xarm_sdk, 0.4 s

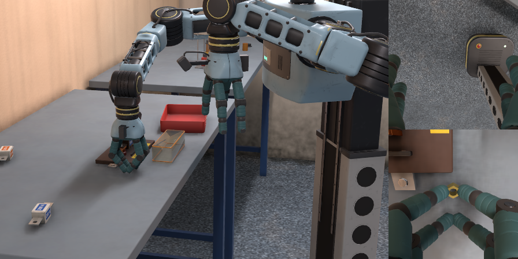R 497 -41 867, 0 0 -100, -90 45 0, 8, tips 19 -12 130, 19 12 131, -19 6 128, -19 -6 128. L 362 360 1105, 0 0 -100, 0 -100 0, 112, tips 19 66 131, 19 -66 131, -19 -66 131, -19 66 131. Base. Camera 710 1543 1466, -23 -93 -30, -97 24 0
right.set_servo_cartesian([497.3, -40.7, 867.3, 180.0, -0.2, -116.5])
right.set_gripper_position(58)
right.move_thumb(18.5, -11.8, 130.1)
right.move_index(18.6, 12.1, 130.7)
right.move_middle(-18.6, 5.7, 128.3)
right.move_ring(-18.6, -6.0, 128.4)
left.set_servo_cartesian([362.0, 360.0, 1105.5, -180.0, 0.1, 0.0])
left.set_gripper_position(850)
left.move_thumb(18.6, 66.1, 131.0)
left.move_index(18.6, -66.1, 131.1)
left.move_middle(-18.6, -66.1, 131.1)
left.move_ring(-18.6, 66.1, 131.0)
base.move(0.0, 0.0, 0.0)

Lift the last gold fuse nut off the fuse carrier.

right.set_servo_cartesian([496.6, -41.2, 862.9, 180.0, -0.2, -116.4])
right.set_gripper_position(0)
right.move_thumb(18.5, -2.2, 126.3)
right.move_index(18.6, -2.9, 124.1)
right.move_middle(-18.6, -2.4, 124.4)
right.move_ring(-18.6, 1.8, 124.4)
left.set_servo_cartesian([361.9, 360.1, 1105.5, -179.9, 0.1, 0.0])
